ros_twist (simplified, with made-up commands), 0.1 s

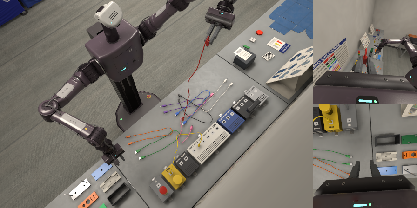R 516 -412 212, 25 0 -97, 0 -100 0, 30. L 567 190 751, 24 -88 -41, -96 -27 0, 12. Base. Camera 946 -346 1438, -40 24 -88, 66 74 -10

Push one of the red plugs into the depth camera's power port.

right_twist: {linear: {x: 0.000, y: 0.004, z: 0.002}, angular: {x: 0.00, y: 0.00, z: 0.00}}
right_gripper: {position: 0.030}
left_twist: {linear: {x: 0.000, y: 0.006, z: 0.000}, angular: {x: 0.00, y: 0.00, z: 0.00}}
left_gripper: {position: 0.000}
cmd_vel: {linear: {x: 0.000, y: 0.278}, angular: {z: 0.01}}
